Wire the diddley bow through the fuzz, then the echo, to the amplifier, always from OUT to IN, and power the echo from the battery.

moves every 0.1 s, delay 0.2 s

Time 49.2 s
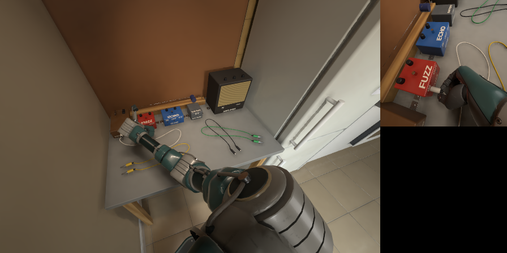C547 R434660387449572547586542528004t515533624i516561625m507542571r491540563l479539557e500620305 E454547

Rt500501500
Ri500498500
hold
R501495495500499500500t500499500i500501500
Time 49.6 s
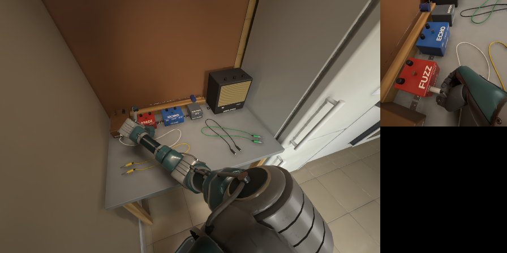C547 R434660387449572548586542528011t515528624i515566625m507543574r490540566l478539559e501620305 E454547

R503487489500497499500
R505481484501493498500
R506479481502487497500
R505485479502483496500
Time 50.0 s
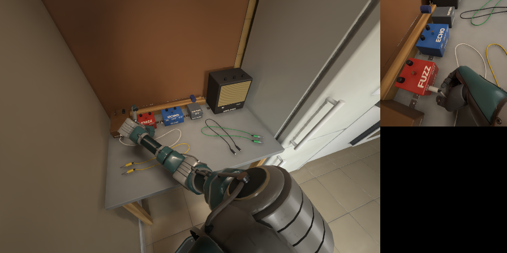C547 R435656384448572546586542531012t515528624i516566625m507543574r490540566l478539559e503621304 E454547

R501491479502481496500
R499497479502480496500
R498499480503480496500e524504501
R498500480503480497500e524503502
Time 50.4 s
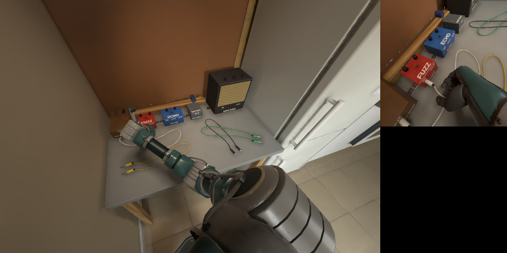C547 R436651376442574535577536552013t515528624i516566625m507543574r490540566l478539559e511625302 E454547

R497500480503481497500e522502501
R497501479504481497500e521502501
R497500480504481497500
R498500480504480497500
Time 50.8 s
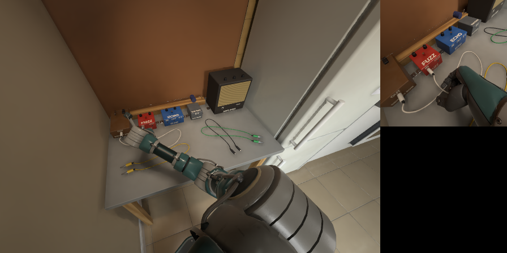C547 R435651367438576521561530573013t515527624i516567625m507543574r490540566l478539559e521627302 E454547

R497499480504480498500
R497501479504481498500
R497500480504481499500
R498501480504480499500
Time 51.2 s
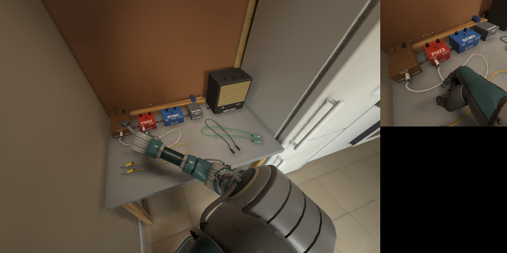C547 R434652359437577508539523589013t515527624i516567625m507543574r490540566l478539559e530627303 E454547

R498500480504480499500e521493508
R497500480505481499500e520492508
R497500480505481500500
R497501480504481500500
